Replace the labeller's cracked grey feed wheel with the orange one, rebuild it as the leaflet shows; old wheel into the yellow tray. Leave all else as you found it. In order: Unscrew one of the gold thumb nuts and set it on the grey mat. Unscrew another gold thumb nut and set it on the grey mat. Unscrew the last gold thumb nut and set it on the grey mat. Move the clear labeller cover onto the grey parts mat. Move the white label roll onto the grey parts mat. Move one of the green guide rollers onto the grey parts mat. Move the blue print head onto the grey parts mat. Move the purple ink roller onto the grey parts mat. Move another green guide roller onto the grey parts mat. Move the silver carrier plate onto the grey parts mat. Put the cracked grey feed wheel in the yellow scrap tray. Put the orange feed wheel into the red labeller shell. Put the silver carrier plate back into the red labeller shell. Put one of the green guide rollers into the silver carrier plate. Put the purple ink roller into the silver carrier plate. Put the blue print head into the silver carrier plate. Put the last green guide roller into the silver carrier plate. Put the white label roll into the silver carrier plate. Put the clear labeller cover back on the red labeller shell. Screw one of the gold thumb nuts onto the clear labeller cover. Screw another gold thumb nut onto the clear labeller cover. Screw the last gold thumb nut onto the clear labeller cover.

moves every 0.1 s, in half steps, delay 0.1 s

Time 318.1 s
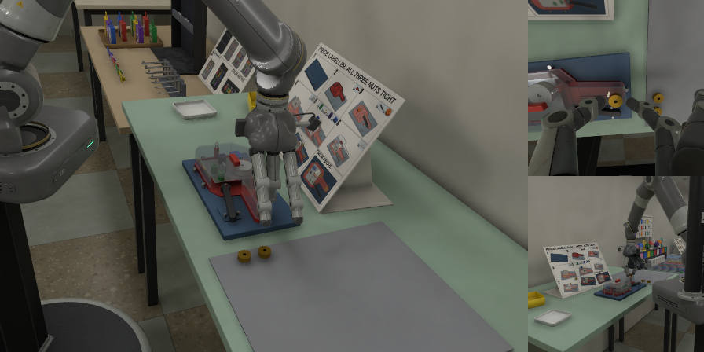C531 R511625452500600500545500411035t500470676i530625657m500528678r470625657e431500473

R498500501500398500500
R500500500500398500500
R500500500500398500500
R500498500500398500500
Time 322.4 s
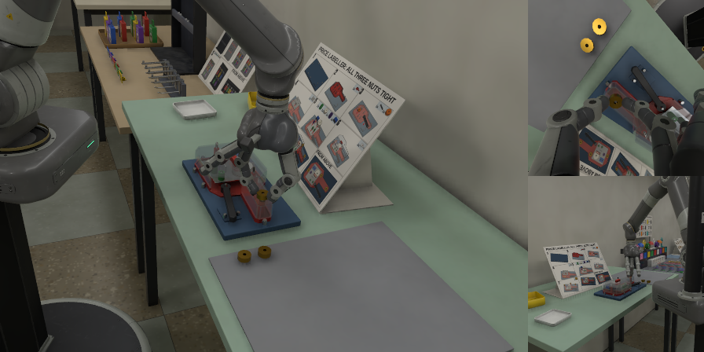C531 R511625452500600500413500549021t500476675i530624657m500520678r470624657e430499452

R500500500500546500500i500502498r500503498
R500500500500590500500e500500522
R500500500500602500500
R500500500500604500500
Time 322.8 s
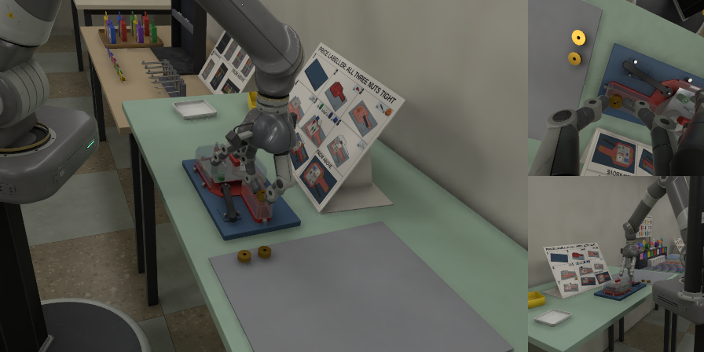C531 R511625452500600500451500587020t500476675i530626655m500520678r470627655e430499456

R500500500500604500500
R500500500500602500500
R500500500500602500500
R500500500500602500500
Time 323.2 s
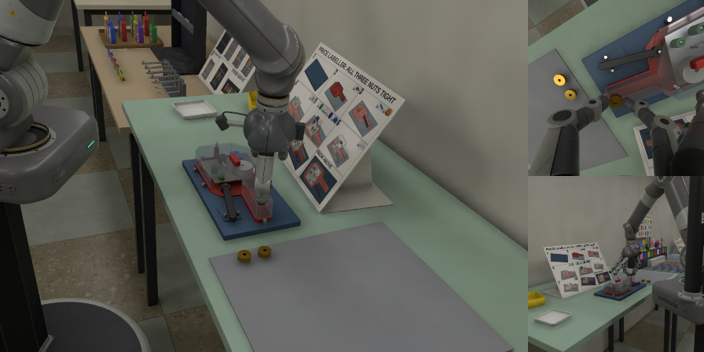C531 R511625452500600500530500596020t500476675i530626655m500520678r470627655e430499460

R500500500500602500500
R500500500500602500500e502500525
R500500500500604500500
R500500500500604500500
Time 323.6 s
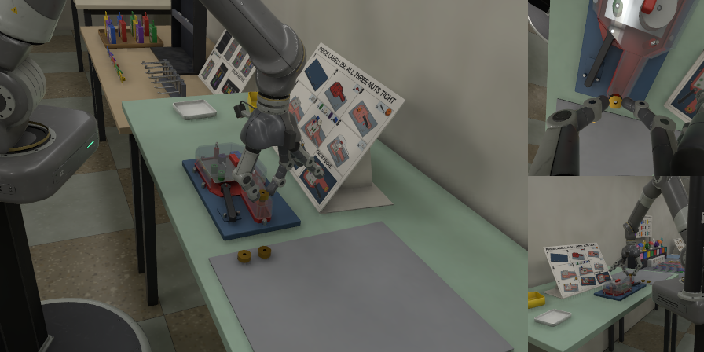C531 R511625452500600500590500544020t500476675i530626655m500520678r470627655e431499465

R499500498500602500500
R500500500500602500500
R500500500500602500500
R500500500500602500500
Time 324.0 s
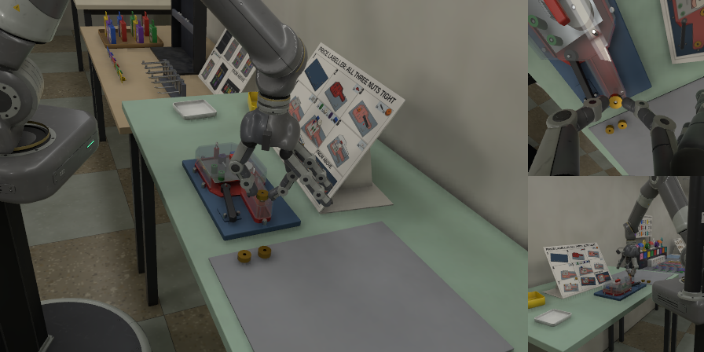C531 R511625452500600500594500466020t500476675i530626655m500520678r470627655e432500469

R498500501500602500500
R498500501500604500500e501506531
R500500500500606500500
R500500500500606500500
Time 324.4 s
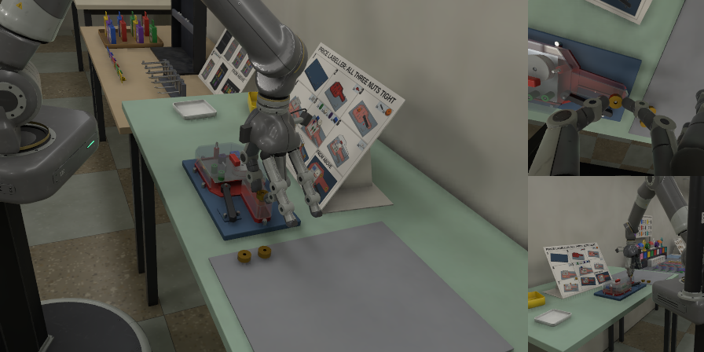C531 R511626452500600501540501408020t500476675i530626655m500520678r470627655e432501475

R500500500498606501500
R500500500498608501500
R500500500500610500500
R500500500500612500500e505516547
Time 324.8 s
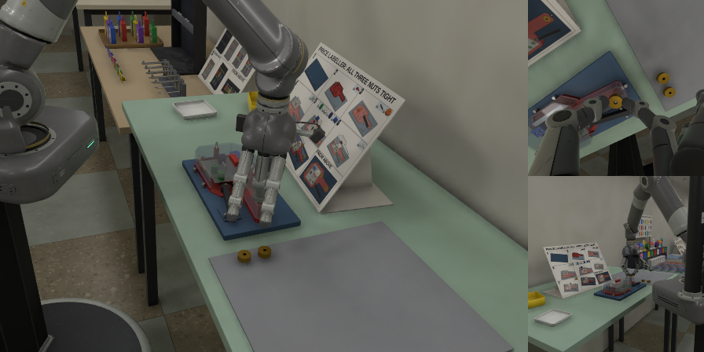C531 R511626452500600501457501410020t500476675i530626655m500520678r470627655e433504483

R500500500498612501500
R501500502498612501500
R500500500500614500500
R500500500500598500500
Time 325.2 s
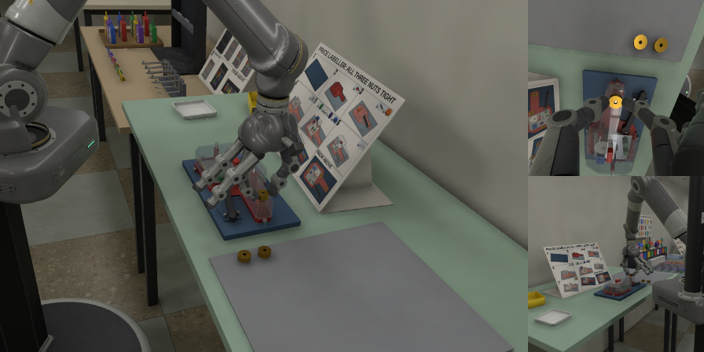C531 R511626452500600501403500476020t500476675i530626655m500520678r470627655e435509494

R501500502498554501500
hold
R500500500500500500500
hold
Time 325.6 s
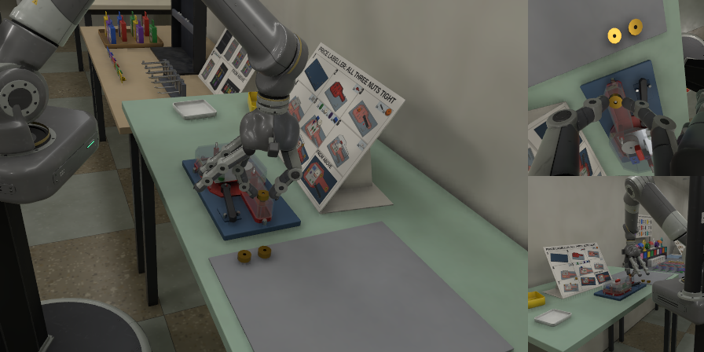C531 R511626452500600500400500500020t500476675i530626655m500520678r470627655e436511498

Rt500504499i500499501m500492498r500501499
hold
Rm500492497
Ri500499501r500501499
R500500500500512500500i500499501
R500500500500546500500
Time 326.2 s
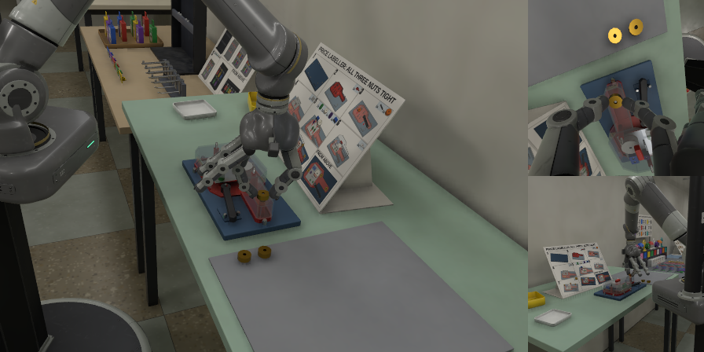C531 R511626452500600500400500501021t500476676i530625656m500520678r470628654e436512499

R500500500500576500500
R500500500500588500500
R500500500500590500500
R500500500500590500500
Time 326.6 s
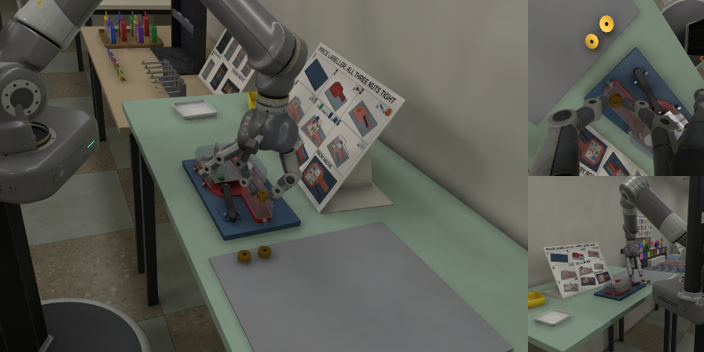C531 R511625452500600500417500556020t500476676i530624657m500520678r470628654e438519509

R500502500500578500500
R500502500500542500500
R500500500501512502500
hold
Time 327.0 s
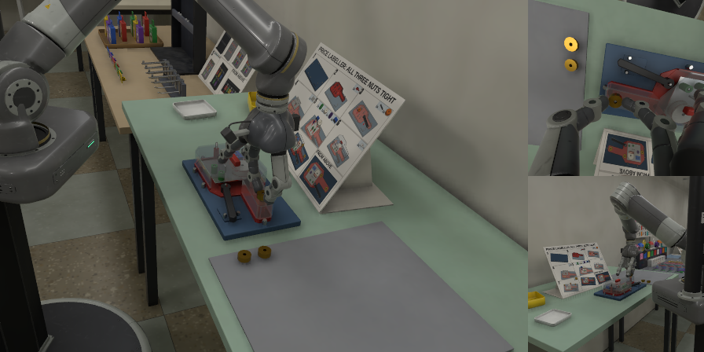C531 R511625452500600500450500587021t500476676i530624657m500520678r470628654e440525514

R499502498
hold
Rt500504499i500499501m500493498
Rt500502499m500497499
Rt500499500i500500499m500501500
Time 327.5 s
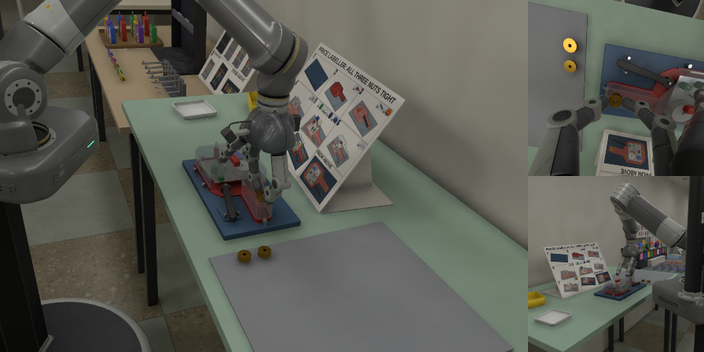C531 R511625452500600500450500586021t500476676i530624657m500520678r470628654e440525514

Rt500498500i500501499m500502500
Rt500497500i500501499m500503500
Rt500496500m500504500
Rt500495500m500505500r500499501
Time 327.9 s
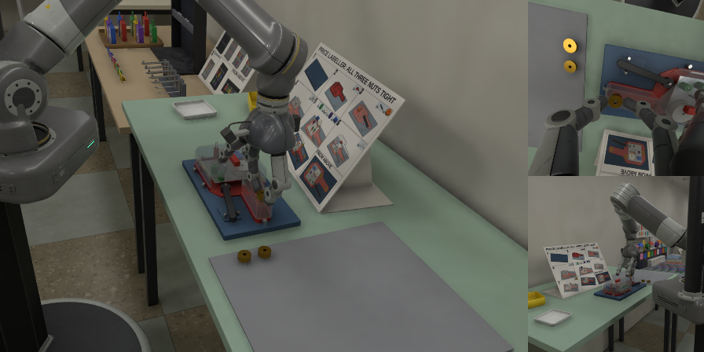C531 R510626452500600500450500587027t500473676i530624656m500523678r470628654e440525514

Rt500497500r500498502
Rm500503500r500497502
Rr500498502
Rr500499501
hold
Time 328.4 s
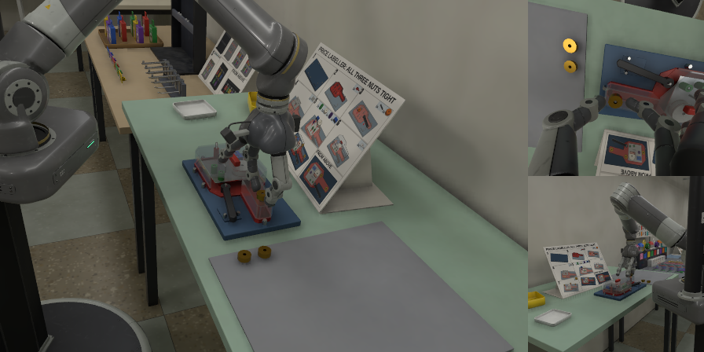C531 R511626452500600500450500587034t500470676i530624657m500527678r470626656e440525514

Rr500499501
hold
hold
R500488500
R500476500e495502508
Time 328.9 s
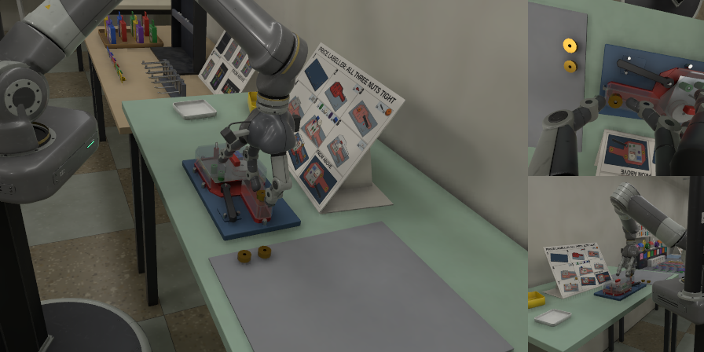C531 R511625452500600500450500587034t500470676i530624657m500528678r470625657e440525514

R500472500e496506512
R500476500e497506509
R500486500
hold
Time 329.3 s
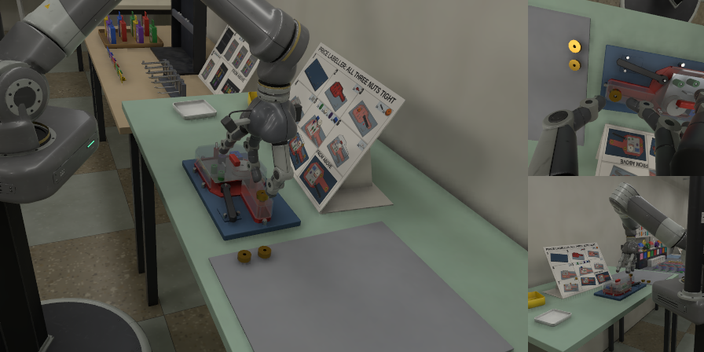C531 R510619452500600500450500587034t500470676i530624657m500528678r470625657e439526516

hold
hold
hold
R499498496500480500500e503506505
R498496489500458500500e501498497
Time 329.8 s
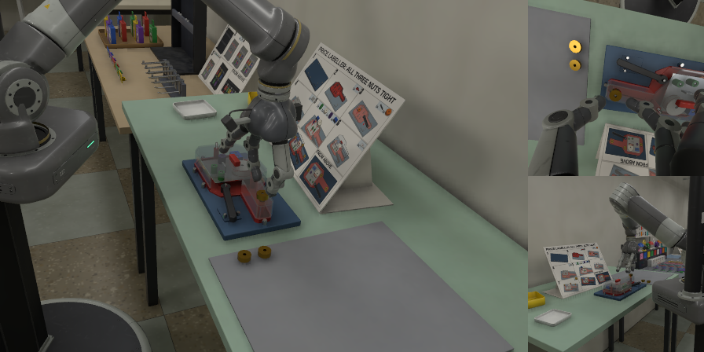C531 R510619452500600500444500583034t500470676i530624657m500528678r470625657e439526516

R496496483500430500500
R494498480500404500500
R495498477502392499500
R495498477502390499500
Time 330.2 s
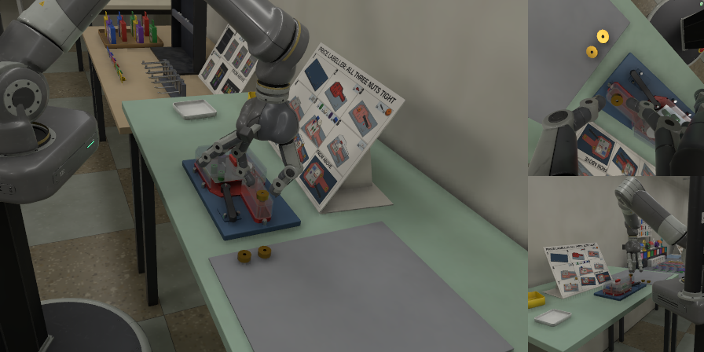C531 R509619448500600501404500530034t500470676i530624657m500528678r470625657e437516505

R494498476499390498500
R492498474499390498500
R492498469500392500500
R493500464500394500500
